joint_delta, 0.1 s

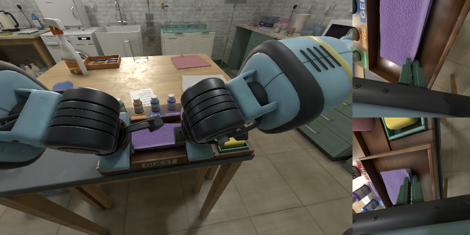R joints 147 29 -102 128 -101 81 10, 459 -82 30, 43 0 -90, -90 0 -43, 4. L joints 142 29 -97 127 77 -86 9, 462 82 30, 43 0 -90, -90 0 -43, 4. Torso joints 280. Base. Head -9 42. Camera 234 -13 338, 73 -11 -67, -15 -99 0

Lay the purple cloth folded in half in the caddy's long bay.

R500500500500500500500514 L500502500501500500499514 B500500500
